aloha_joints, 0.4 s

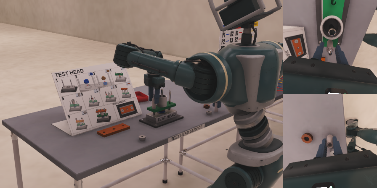R joints 89 73 -106 127 -101 77 -35, 341 -296 41, 0 -1 -100, -100 0 0, 19. L joints 102 23 -106 96 100 -78 -29, 456 61 118, 0 0 -100, -99 16 0, 35. Torso joints 376. Base. Camera -645 1149 628, 71 -64 -30, -67 -74 0
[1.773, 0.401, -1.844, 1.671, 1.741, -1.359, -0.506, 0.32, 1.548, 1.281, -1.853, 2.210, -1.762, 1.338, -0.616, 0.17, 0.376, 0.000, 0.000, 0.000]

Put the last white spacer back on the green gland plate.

[1.839, 0.431, -1.781, 1.670, 1.804, -1.449, -0.533, 0.64, 1.646, 1.239, -1.748, 2.233, -1.620, 1.475, -0.591, 0.00, 0.376, 0.000, 0.000, 0.000]
